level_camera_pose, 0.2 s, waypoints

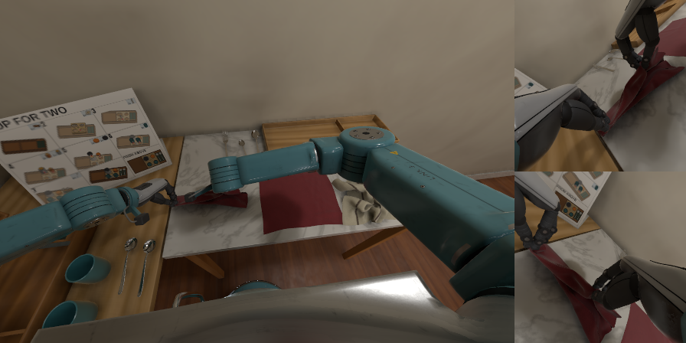R -122 486 298, -6 100 -6, -30 4 95, 0, tips 16 45 122, 23 55 125, 3 50 123. L -273 499 259, 18 98 3, -12 5 -99, 0, tips 12 -42 125, 21 -49 125, 9 -54 127. Base. Camera 1401, 0 79 61, 100 0 0
R470622325494600494470504595000t500500500i500500500m500500500 L432625315518598503488505401000t500500500i500500500m500500500 B500500500

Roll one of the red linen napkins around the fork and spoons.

R470622322490599498470499595000t504526485i496478489m501494497 Lt508459480i497523488m495515492
